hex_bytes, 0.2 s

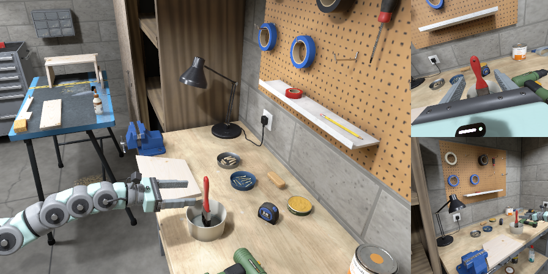R -57 639 749, 93 21 30, 31 0 -95, 80. Base. Camera 826, 0 50 87, 100 0 0

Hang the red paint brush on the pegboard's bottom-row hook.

7967F49688029DD7FA4D5800800800
